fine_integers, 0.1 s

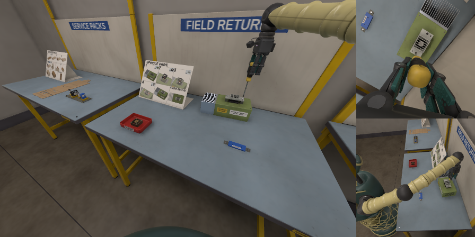R 931 -161 287, 0 0 -100, 99 16 0, 31. Base. Camera 134 26 476, 77 24 -59, 30 -95 0
93059,-16062,28709,-20297,-23919,-35,3053,0,0,0

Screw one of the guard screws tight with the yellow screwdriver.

93354,-15811,28616,-15531,-27246,-27,1722,1,2,0
